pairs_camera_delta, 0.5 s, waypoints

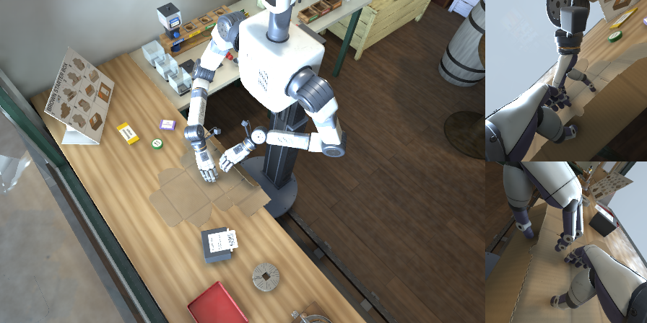R -147 42 1630, 9 48 87, 37 80 -48, 79, tips 16 0 124, 21 90 126, 4 97 124, -13 94 122, -28 95 107. L -65 10 1595, -23 58 78, 87 -24 44, 45, tips 15 -18 124, 21 -78 126, 4 -78 125, -12 -78 122, -28 -80 109. Base. Camera 2244, 2 -51 -86

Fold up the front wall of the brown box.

R: position x=+0 y=+2 z=+12 rotation rx=+1.0 ry=+0.3 rz=-0.3 grip=-15 thumb thumb_x=+0 thumb_y=+11 thumb_z=+1 index index_x=+0 index_y=-2 index_z=+0 middle middle_x=+0 middle_y=-3 middle_z=+2 little little_x=+0 little_y=+0 little_z=+0 | L: position x=-2 y=+3 z=+0 rotation rx=-0.2 ry=-0.1 rz=-0.1 grip=-2 thumb thumb_x=+0 thumb_y=-2 thumb_z=+0 ring ring_x=+0 ring_y=+0 ring_z=+0 little little_x=+0 little_y=+0 little_z=+0 | base forward=+0 left=+0 turn_left=+0.0
